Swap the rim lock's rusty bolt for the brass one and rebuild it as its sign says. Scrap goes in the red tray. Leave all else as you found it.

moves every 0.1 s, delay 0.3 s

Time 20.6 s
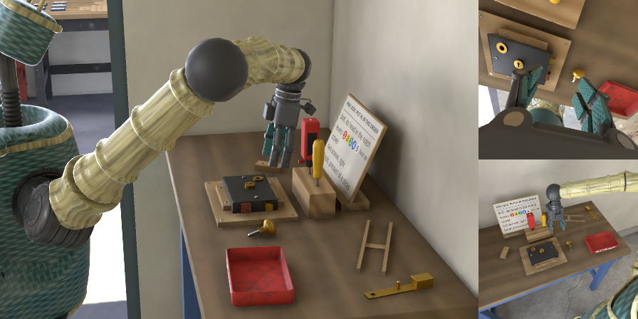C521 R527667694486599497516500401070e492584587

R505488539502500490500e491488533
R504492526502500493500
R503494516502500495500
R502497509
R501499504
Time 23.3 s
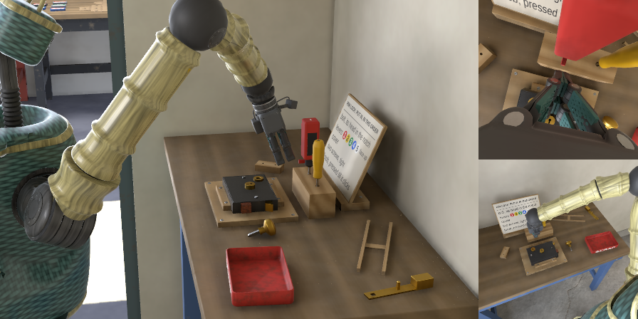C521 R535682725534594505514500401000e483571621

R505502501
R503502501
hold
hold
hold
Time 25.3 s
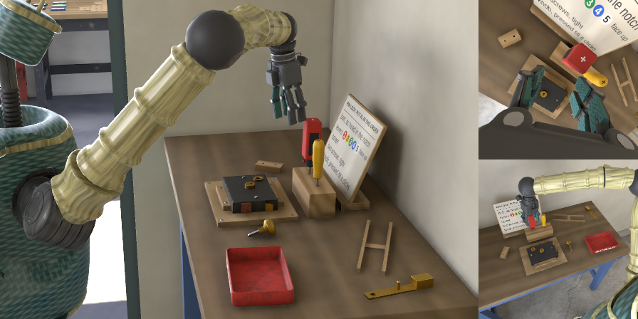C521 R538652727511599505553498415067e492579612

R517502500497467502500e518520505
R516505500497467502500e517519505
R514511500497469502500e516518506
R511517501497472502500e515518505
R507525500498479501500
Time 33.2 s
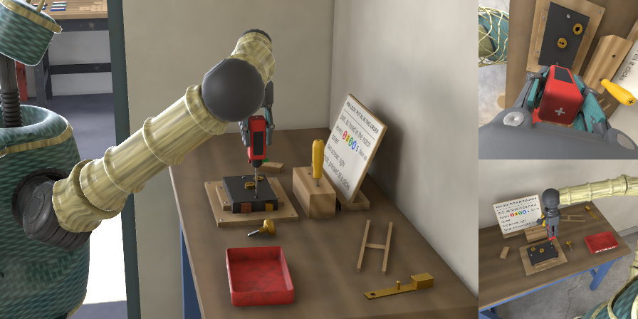C521 R515659701502600500599498515042e500595582

hold
hold
hold
R501505500
hold
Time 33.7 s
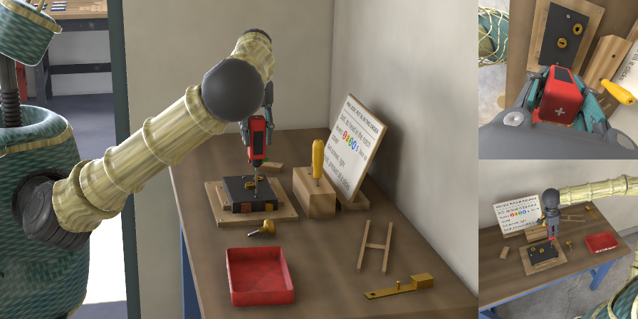C521 R515659701502600500599498515042e500594582

hold
hold
hold
hold
R500505500
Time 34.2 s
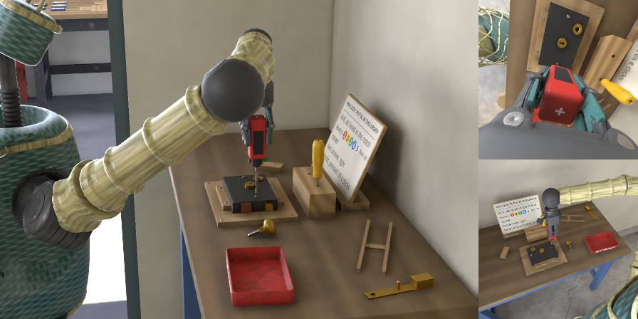C521 R515659701502600500599498515042e500595582

hold
hold
hold
hold
hold
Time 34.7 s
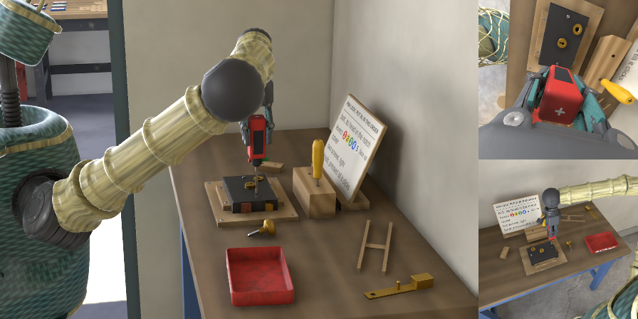C521 R515658701502600500599498515042e500594582

hold
hold
hold
hold
hold
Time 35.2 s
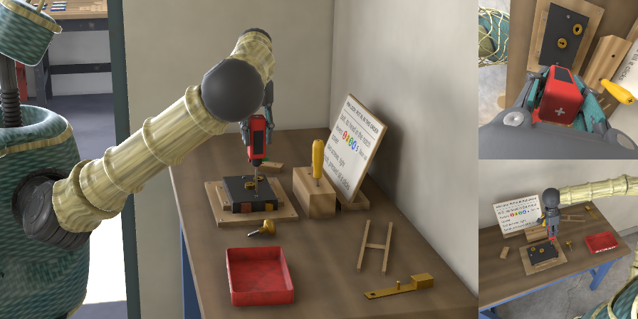C521 R515658701502600500599498515042e500595582

R501502501
R500498501
R500490501
R499481503
R496480514
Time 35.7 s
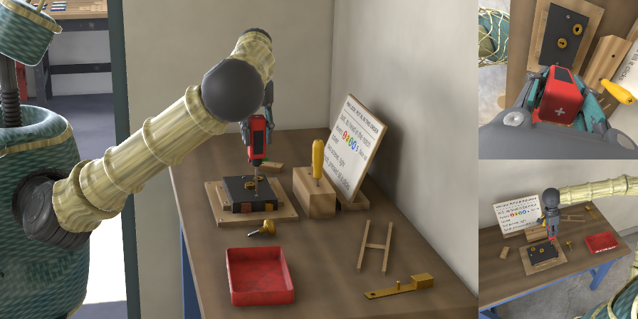C521 R515658701502600500599498515042e500594582

R493485527e499488526
R491492541e502488539
R489497548500501500500e501487547
R488499549e500488548
R489500547e500491545
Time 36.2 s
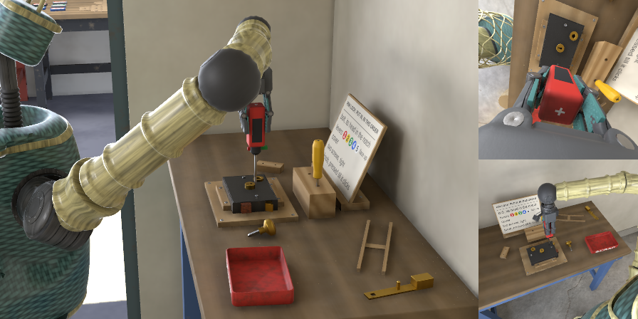C521 R514651707502600500599498515042e498590588

R491506537e501496537
R494511526
R497512514
R499510505
R500506500
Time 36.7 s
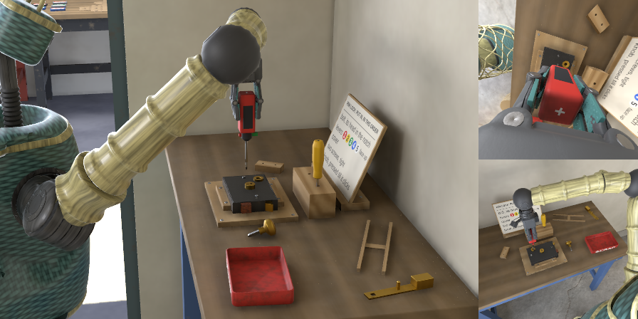C521 R508652732502600499599498514042e499585613

hold
R499499500
hold
hold
hold
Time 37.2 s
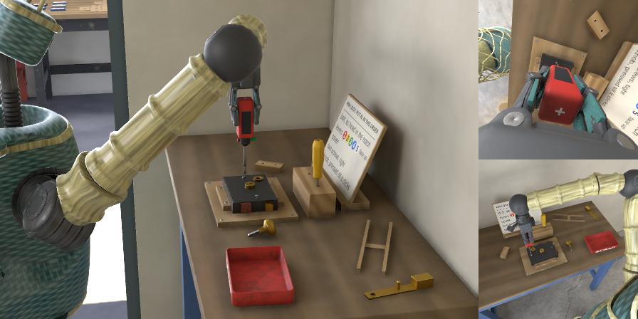C521 R508657735502600500599498514042e499585616

hold
R499499499
hold
hold
hold
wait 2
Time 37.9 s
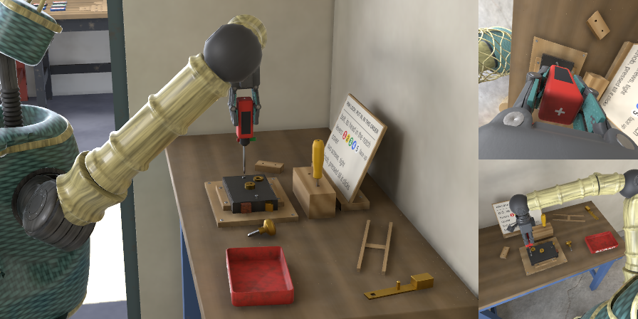C521 R508657735502600500599498514042e499585616

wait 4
R499500500
R499502500499499500500
R499504500
R499504501
R499503500
R499503500
hold
R500499500500500500500
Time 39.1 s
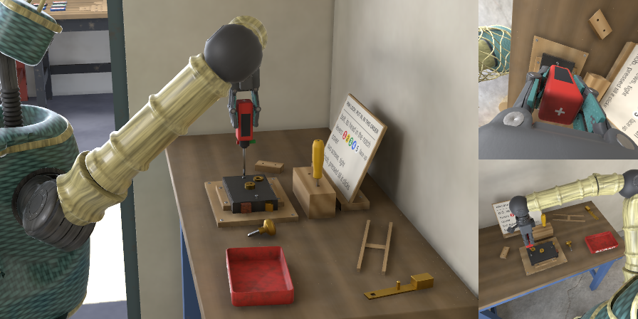C521 R507658735502600499599498515042e500586617

hold
hold
hold
hold
hold
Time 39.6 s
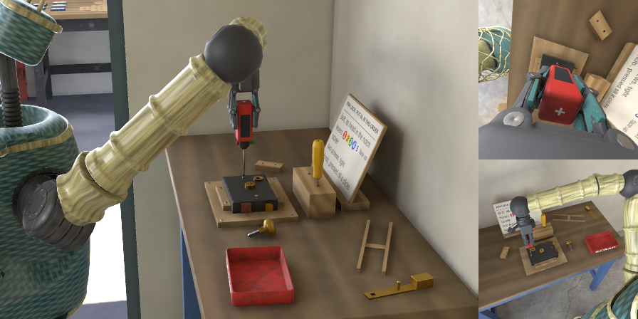C521 R507659735502600500599498515042e500586616

hold
R500501500499500500500
R500503500
R500504500
R500505500
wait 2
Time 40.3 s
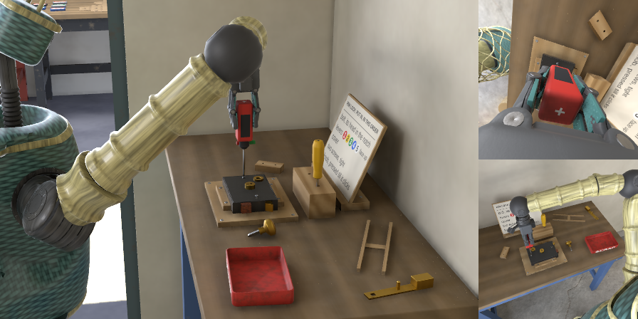C521 R507659735502600500599498515042e500586617

hold
R500506499
hold
R500506500
hold
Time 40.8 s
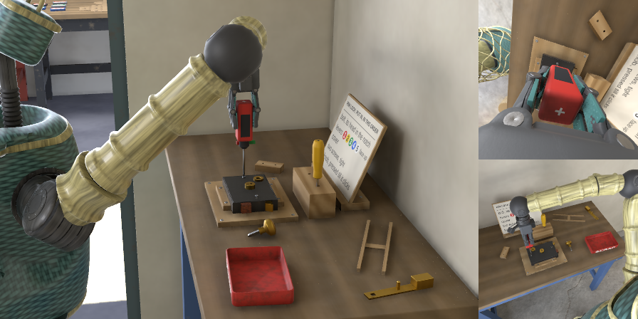C521 R507659735502600500599498515042e500586617

R500505500
hold
hold
hold
hold
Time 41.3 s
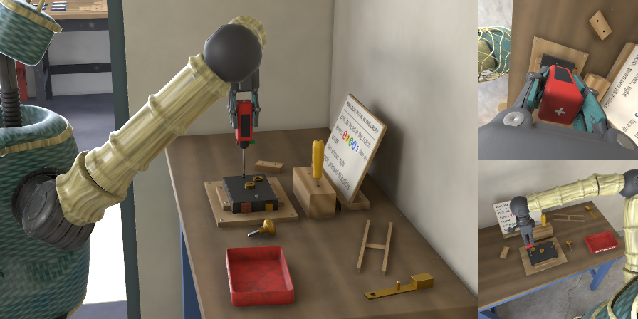C521 R507658735502600500599498515042e500586617

hold
hold
hold
R500506500
R500505500
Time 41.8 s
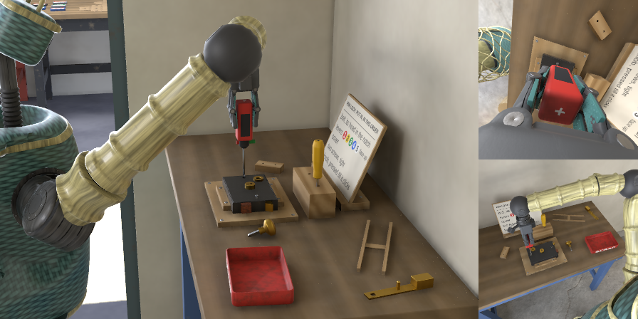C521 R507658735502600500599498515042e499585616

hold
hold
R500506500
hold
hold
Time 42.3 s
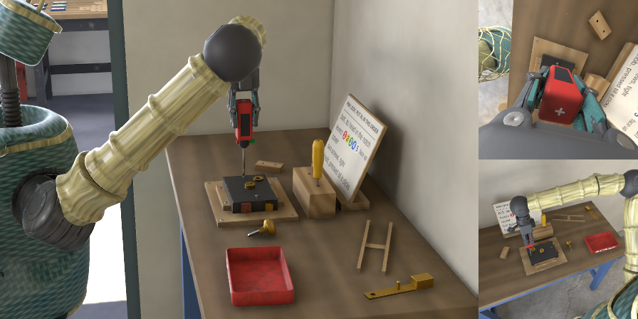C521 R507658735502600500599498515042e499585616

hold
hold
R500505500
hold
hold
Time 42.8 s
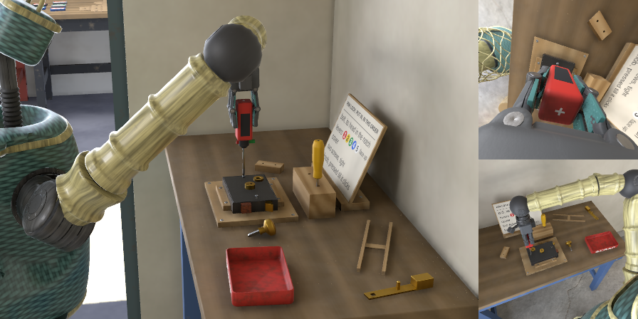C521 R507658735502600500599498515042e499585617

R500502500
R501498500
R501487500
R503476499500499500500
R516473497500496499500
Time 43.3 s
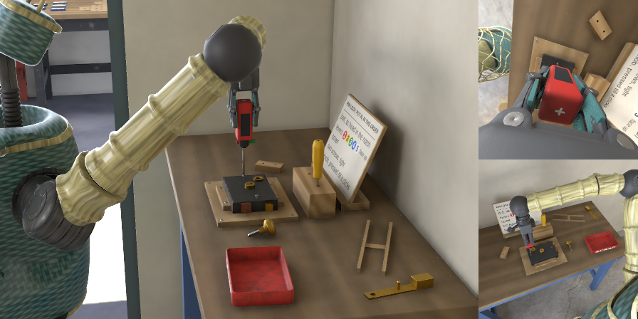C521 R507658735502600499599498515042e499585617

R533479494500492499500e508508495
R548489492500489500500e516517494
R557497490500488500500e518520495
R557499490500487500500
R555498491500487499500
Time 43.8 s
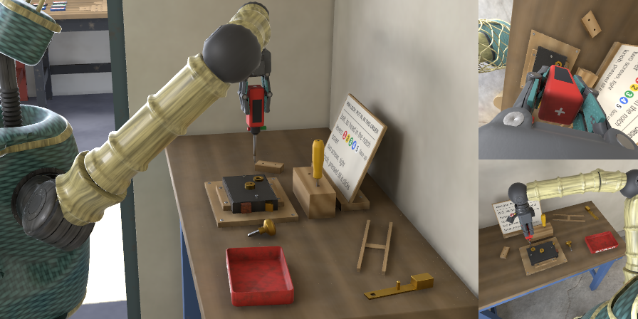C521 R518648733502600499597498524042e499585615

R549499492500489499500
R539500493500492499500
R524504496500495499500e508511501
R511507499500497499500
R503506500
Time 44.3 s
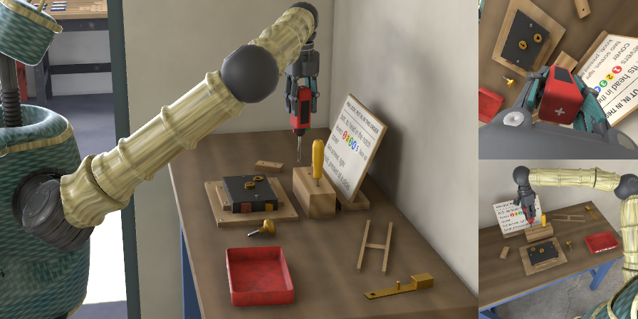C521 R547648728501600500589499545042e508595614

hold
hold
hold
hold
R500503500
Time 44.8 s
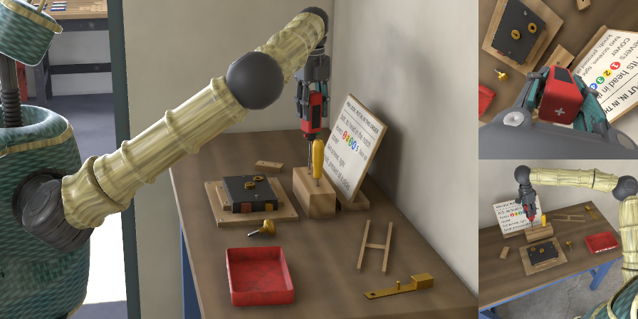C521 R552650727502600500588498548042e510599614

R500506501
R500508501501499500500
R500508500
R500511499
R500514500
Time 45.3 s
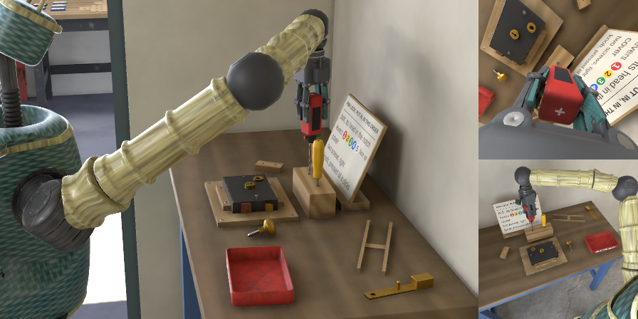C521 R552652727502600500588498548042e511599614

R499519501
R499522501e507509499
R499521500
R500518500
R499513500
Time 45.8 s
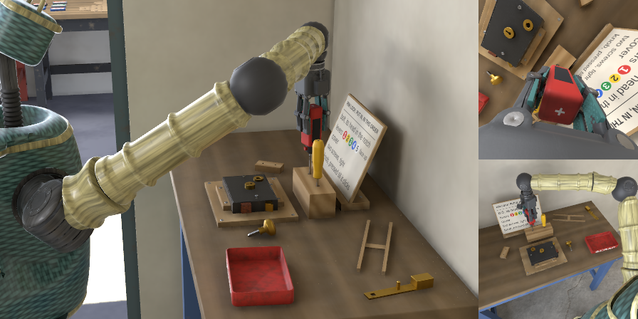C521 R552661727502600500587498549042e512601613

R499508500500500500524
R499503500
hold
hold
hold
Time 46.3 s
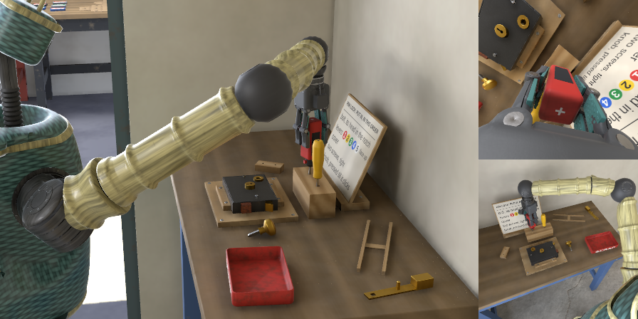C521 R552669727502600501587498549054e514604612

hold
R494500511
R487500522e500498520
R481500532499500500500e499498527
R478500534500502500500
R475502526500508500500
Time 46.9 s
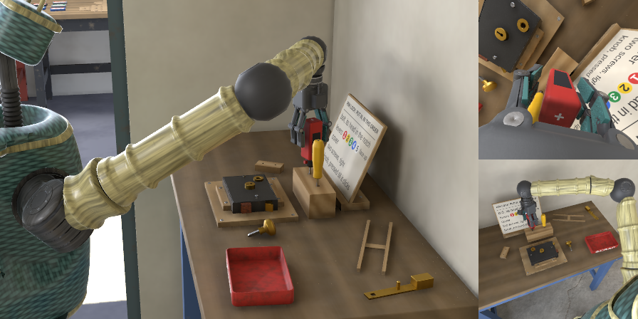C521 R551669730502600501587498549066e514604614

R473504513500516500500
R474505499501522500500
R478505489501525501460e492489488
R482506483500526501460e494491484
R485506481500526501460
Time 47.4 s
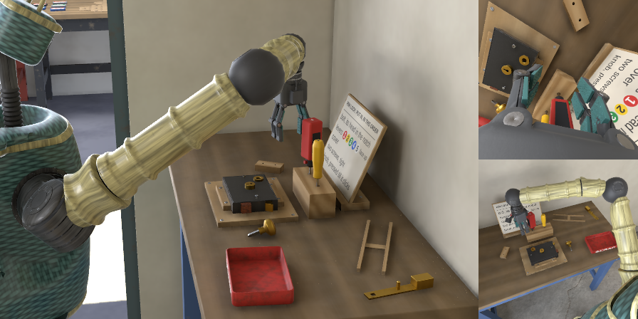C521 R538671742502600500594498533066e511600626

R488506480500526501463
R490506479500526500500
R492506478500527500500e491490482
R492506477500527501500
R493506477500526501500
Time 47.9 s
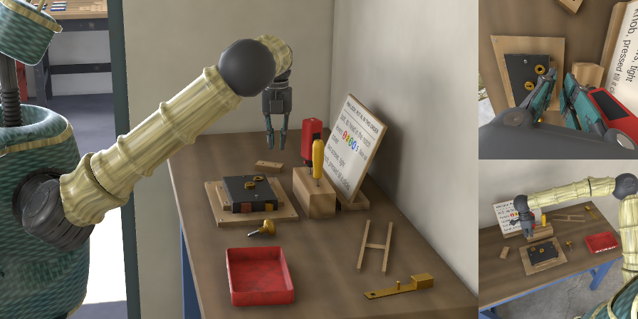C521 R529674733501600500599499484017e507593618

R492506478500526500500
R492506478500526500500e488490484
R492506478500526501500e489492483
R493506477500527501500e488490485
R492506477500527500500e486489486
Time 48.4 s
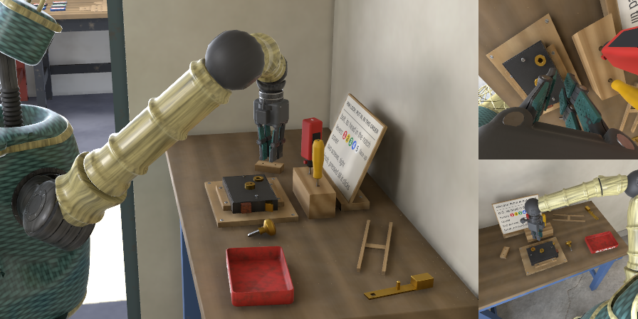C521 R525678720501600500578499438017e500587609

R491506479500526500500e486489487
R492508479500525501500e486490488
R494515481500523501500e489492492
R494521484499519500500e493495496
R496520490499512500500
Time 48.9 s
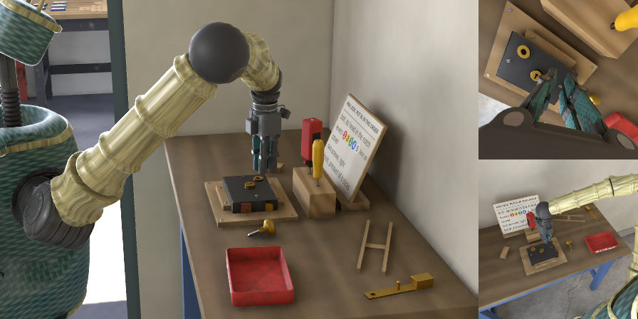C521 R520682708500600500538500408017e493581600

R498515496
R500508499
R500503500500500500500
hold
hold
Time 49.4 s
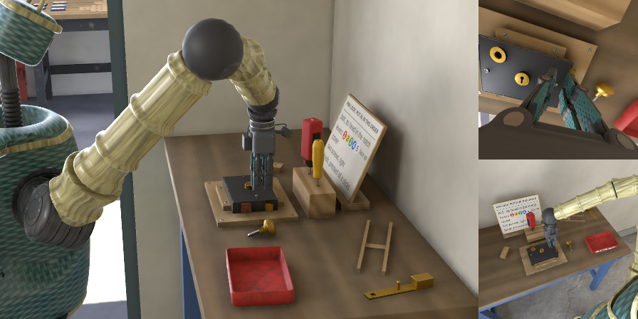C521 R518691702500600500515500401017e490579598

hold
R501505501
R501510502
R500511502
R500509501
R500506500
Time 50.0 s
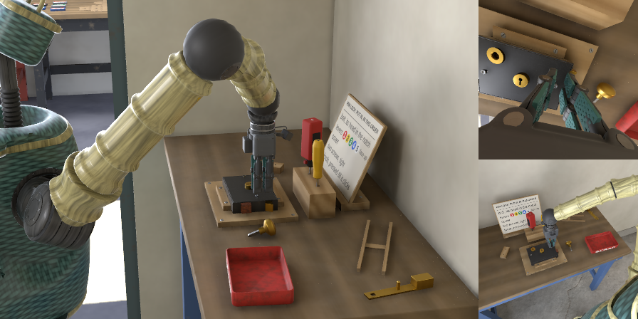C521 R518693702500600500515500401017e491580599

R500505500
hold
hold
R499500500500500500483
hold
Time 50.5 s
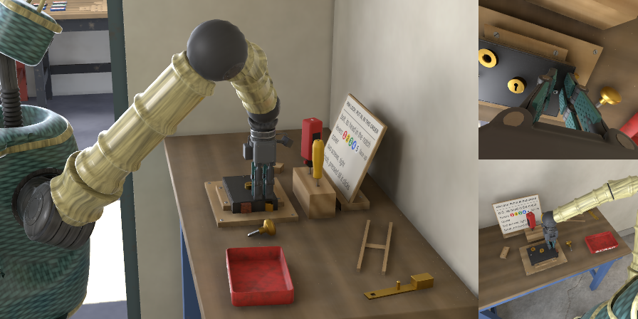C521 R519697702500600500515500401017e492580601

hold
hold
hold
hold
R500498501
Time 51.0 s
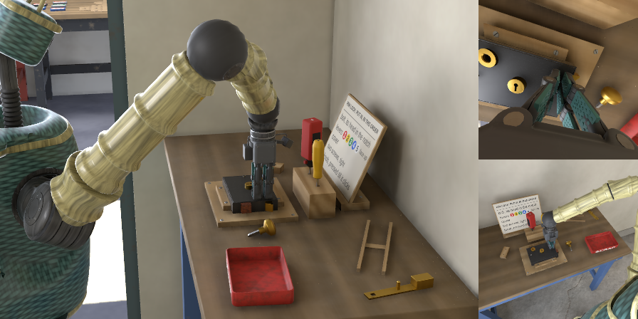C521 R519697702500600500515500401008e492580601

R500495501
R500491500e499500495
R500488501e499500494
R500484508500497500500
R500482519500493500500
R501488535500487500500
R502496549500482500500e515508539
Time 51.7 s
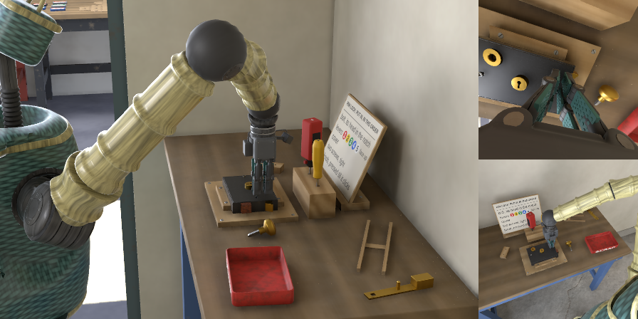C521 R519694703500600500515500401008e492580600

R503501556500479500500e518513545
R503501558501478500500e517514547
R502500558501478499500e515515547
R502500558501479499500e512517547
R502501558501479500500e510519547
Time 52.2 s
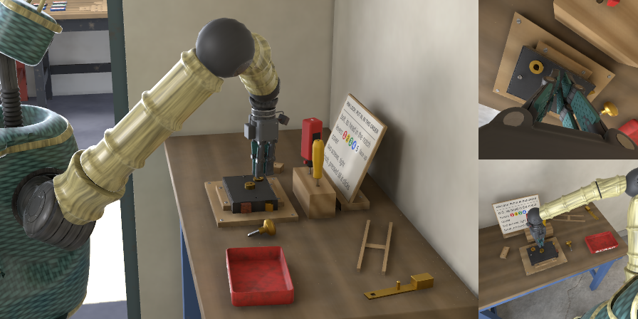C521 R520689723499600499541499409008e497583616

R502500558501478500500e509520548
R502500558501478499500e507521548
R503501558501478499500
R503502556501479500500
R503505551501481500500
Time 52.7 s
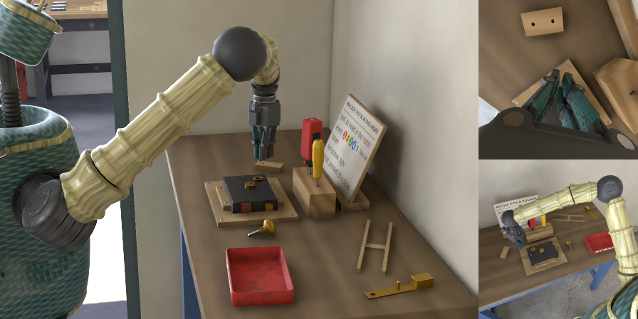C521 R522688755499600499574500433008e503592643

R502515537501486499500e502522533
R501523521501492499500e504519520
R501521508e504512509
R501515501e503506502
R500507500e502502500
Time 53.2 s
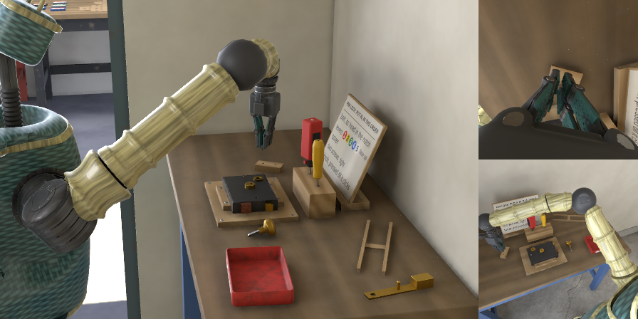C521 R523692782499600499593500463008e505605668

Re501501500
hold
hold
hold
hold
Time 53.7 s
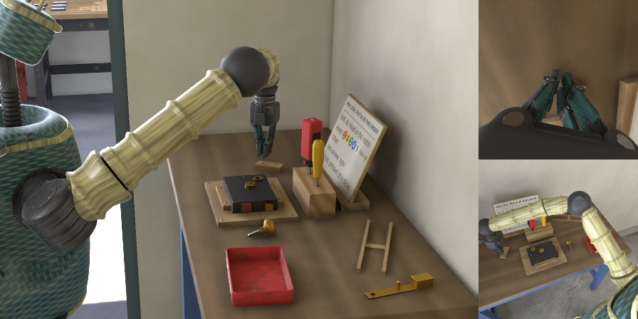C521 R523699785500600500594500466008e506609670

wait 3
R500500499
R500501497
R500502497
R500503498
R500504500
R500505500
R500505500
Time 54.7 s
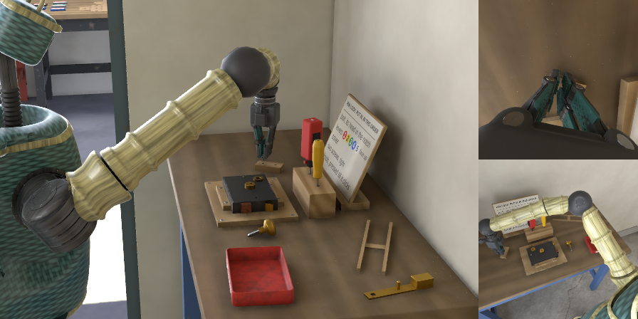C521 R523699784500600500594500465008e506609669

R500504500
R500504500
R500504500
R500504500
hold
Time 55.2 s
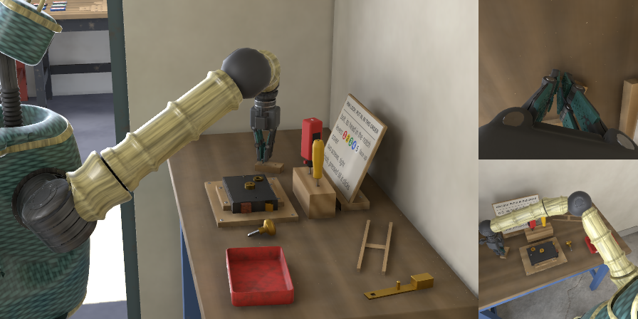C521 R523702784500600500594500465008e507609670

hold
hold
R499499500500500500510
R499500500500500500509
R500500500
hold
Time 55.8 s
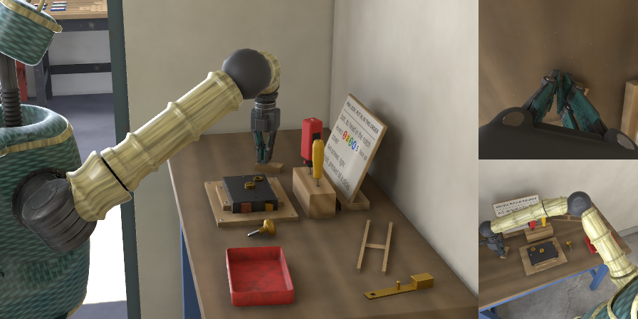C521 R524703784500600500594500465008e507610670

R500495500
R499485500
R498475496500501500500e497490493
R497470490500503499500e496485486
R495473479500507500500
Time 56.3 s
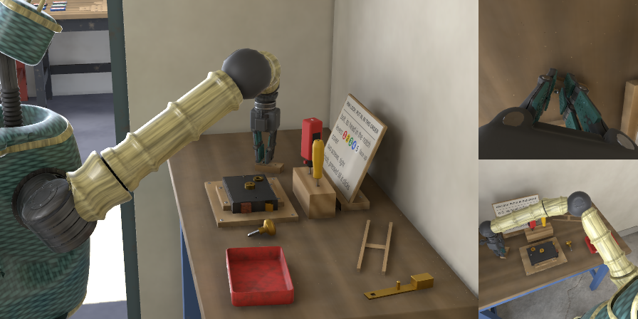C521 R524703784500600500594500465017e507610670

R490482465500512500500
R487490454500516500500
R485496448499518500500e496476455
R485499447499518501500
R486501448500518501500
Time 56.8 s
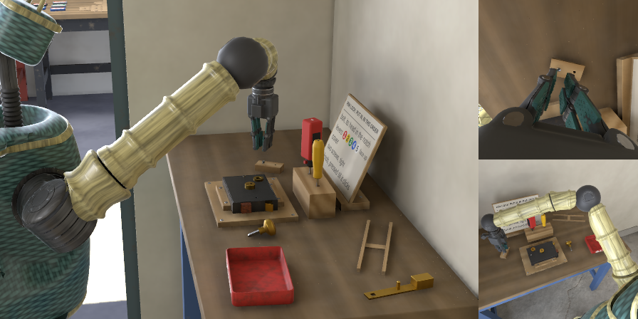C521 R521690774501600501589500455017e504600659

R487500453500516501500
R488500461499514500500e492486468
R492503472499510500500
R496508484499505501500
R498508493499502501500
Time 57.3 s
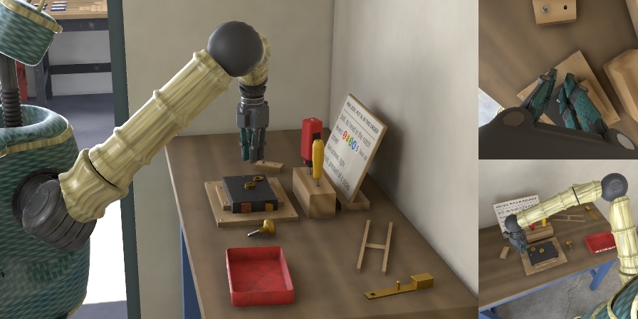C521 R513689747501600501570500429017e500587635

hold
hold
hold
hold
hold
